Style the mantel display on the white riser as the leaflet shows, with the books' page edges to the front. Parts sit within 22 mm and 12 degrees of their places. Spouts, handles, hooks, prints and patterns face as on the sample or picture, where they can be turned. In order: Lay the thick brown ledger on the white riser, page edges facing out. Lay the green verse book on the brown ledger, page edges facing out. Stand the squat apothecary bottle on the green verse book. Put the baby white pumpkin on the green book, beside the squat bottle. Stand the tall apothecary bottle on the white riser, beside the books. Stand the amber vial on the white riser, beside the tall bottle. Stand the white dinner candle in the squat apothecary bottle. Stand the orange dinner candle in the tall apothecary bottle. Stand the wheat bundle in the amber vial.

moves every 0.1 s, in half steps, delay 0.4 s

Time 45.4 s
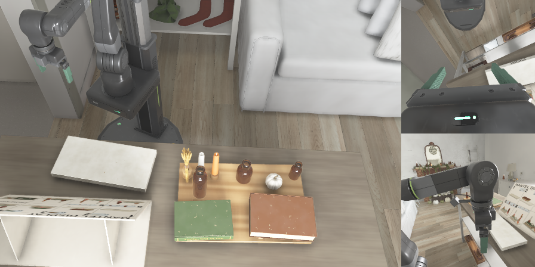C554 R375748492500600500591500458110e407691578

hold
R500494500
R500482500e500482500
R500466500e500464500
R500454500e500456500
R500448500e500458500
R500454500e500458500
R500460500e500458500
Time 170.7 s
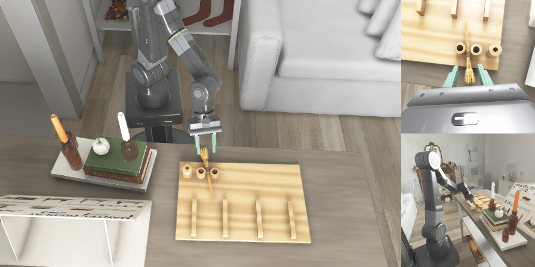C554 R511781433508588453402500482044e465675522

hold
R496500500
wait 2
R501518493500500500486
R503536485
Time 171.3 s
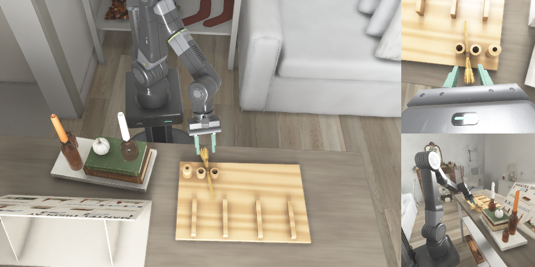C554 R510781433508588453402500482044e465675522

R503542480
R501540481
R502532486
R501524488
R499512494
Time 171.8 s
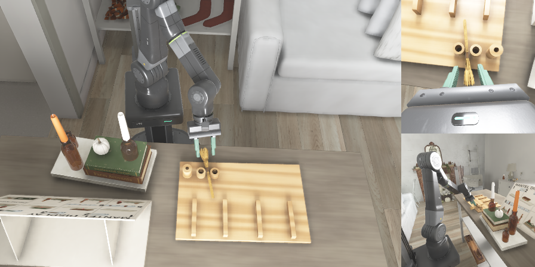C554 R511785432508588454402500482044e468676519

hold
hold
hold
hold
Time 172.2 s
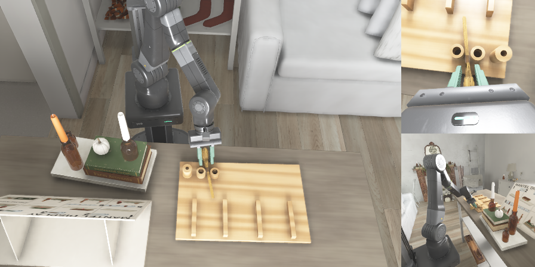C554 R511792428508588454402500482030e473678513

hold
R500498500
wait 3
R498498501500500500497
hold
hold
R499498503500500500497
hold
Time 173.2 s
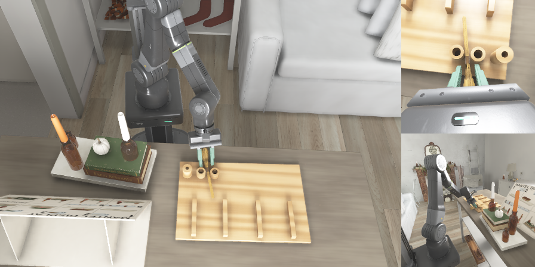C554 R511793428508588453402500482030e473678512

R498500501500500500497
hold
R498500501500500500497
hold
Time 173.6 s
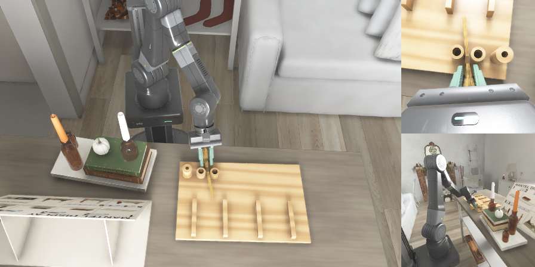C554 R512793428508588454402500482024e473678513

R498498501500500500497
hold
hold
hold
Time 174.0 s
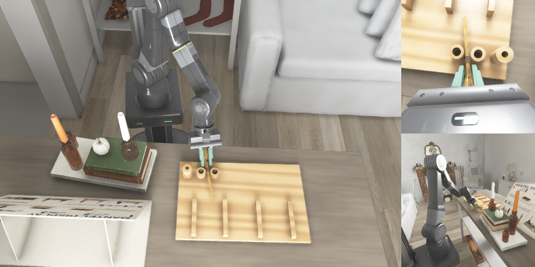C554 R512793428508588454402500482017e473678512

hold
R498486501
R498470501
R499454503
R499448503
R498452501
R498462501
R498478501
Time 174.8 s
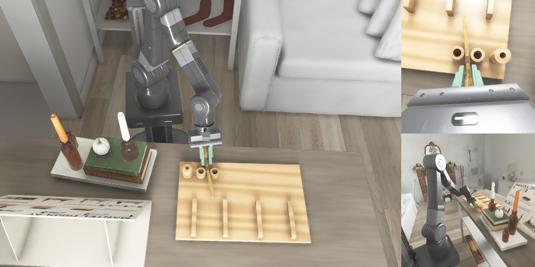C554 R512790428508588454402500482017e471678514

R498492501
hold
hold
R492486497500506496500
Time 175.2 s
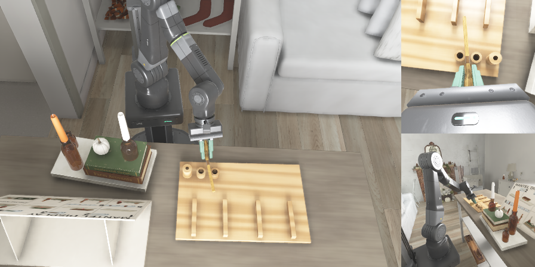C554 R512780428508588454402500482017e467676519

R486470494499512489500
R477452491496520484500
R470438491496526479500
R466430491495528478500
R465428489497528477500
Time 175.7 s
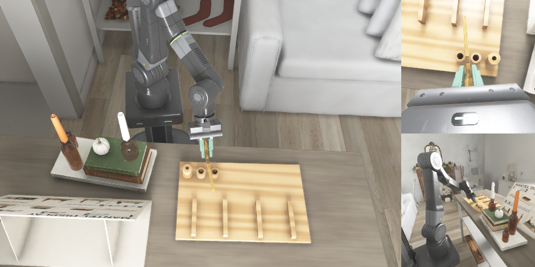C554 R511778428508588454401501484017e466676520

R464426487496526475500
R461426486496526475500
R458424488496528475500
R458422488496528475500
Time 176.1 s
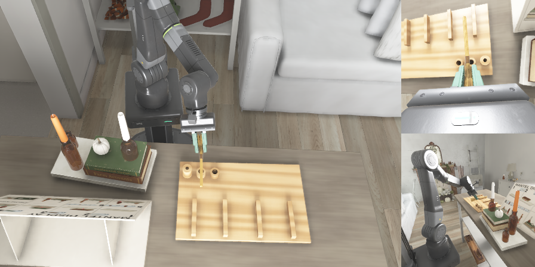C554 R506767426512586450401513499017e459674527

R455422487493526474500
R451422485493526474500
R446422483493526474500
R442422480493526474500
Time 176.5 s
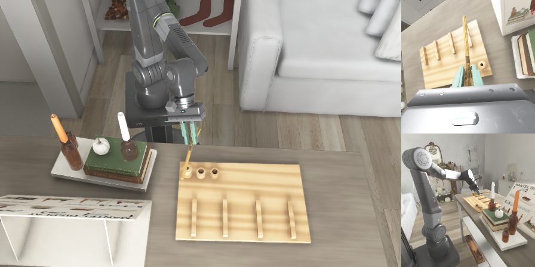C554 R497749422517581444408534520017e452673535

R436424481494526476500
R433426483494528476500
R426428484492530477500
R422432484493530479500
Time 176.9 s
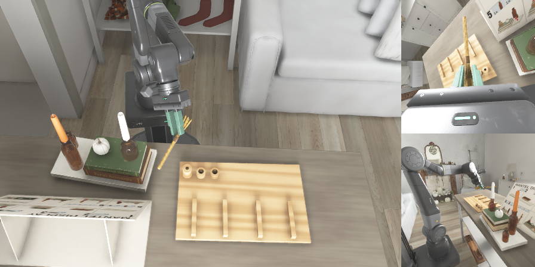C554 R487732419521574437422552535017e448674543

R417438484495530478500
R412442487495530478500
R408448492496530479500
R408454496496530479500
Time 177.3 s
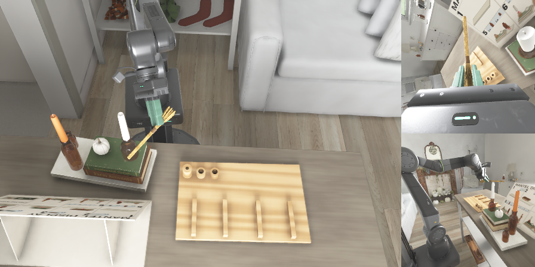C554 R472716415521567429442567547017e447674548

R407462499498532479500
R407468503498532479500
R407476508499530480500
R410482513499530480500
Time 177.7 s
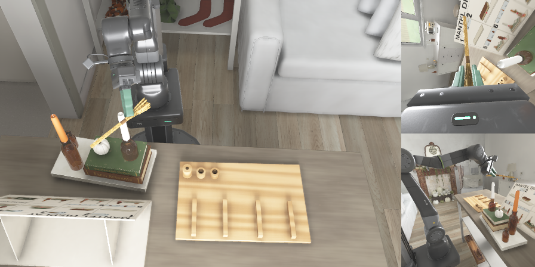C554 R453703413515562423466577555017e449674550

R412488517500530478500
R416492521500530478500
R420500524500530478500
R425506525501530477500
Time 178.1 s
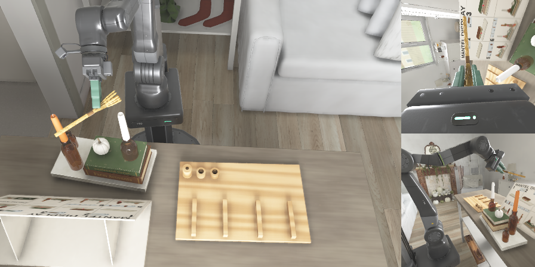C554 R432696413507559420492581559017e452674549

R432512529500528475500
R437518531500526473500
R445524533500526473500
R452530534500526473500
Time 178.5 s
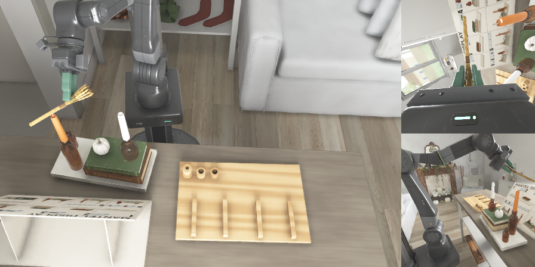C554 R416694417500558419516580557017e454674548

R461534534499524471500
R469540532499522471500
R478544532498522470500
R487548532498520470500
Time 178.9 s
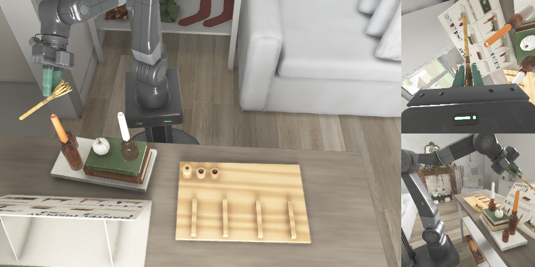C554 R399698424494559419546573550017e456674547

R498554530498518470500
R506560529497518468500
R515564528496518466500
R523566526495516469500
